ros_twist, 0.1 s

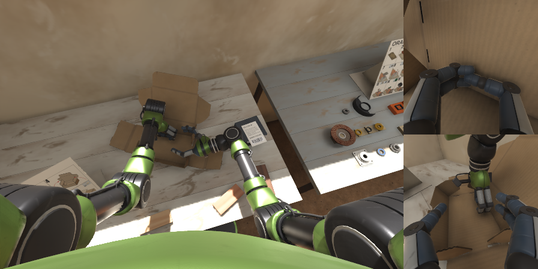R 453 104 115, 38 88 -29, 92 -38 3, 90, tips 0 -54 145, 12 53 147, -12 53 147. L 514 162 0, -14 -44 -89, 15 87 -46, 0, tips 0 -2 124, 12 -2 128, -12 -4 127. Base. Camera 92 0 902, 44 1 -90, 2 -100 0

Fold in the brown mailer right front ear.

right_twist: {linear: {x: 0.000, y: 0.000, z: 0.000}, angular: {x: 0.00, y: 0.00, z: 0.00}}
right_gripper: {position: 0.090}
right_thumb: {thumb_x: 0.000, thumb_y: 0.000, thumb_z: 0.000}
right_index: {index_x: 0.000, index_y: 0.000, index_z: 0.000}
right_middle: {middle_x: 0.000, middle_y: 0.000, middle_z: 0.000}
left_twist: {linear: {x: 0.000, y: 0.000, z: 0.000}, angular: {x: 0.00, y: 0.00, z: 0.00}}
left_gripper: {position: 0.000}
left_thumb: {thumb_x: 0.000, thumb_y: 0.000, thumb_z: 0.000}
left_index: {index_x: 0.000, index_y: 0.000, index_z: 0.000}
left_middle: {middle_x: 0.000, middle_y: 0.000, middle_z: 0.000}
cmd_vel: {linear: {x: 0.000, y: 0.000}, angular: {z: 0.00}}
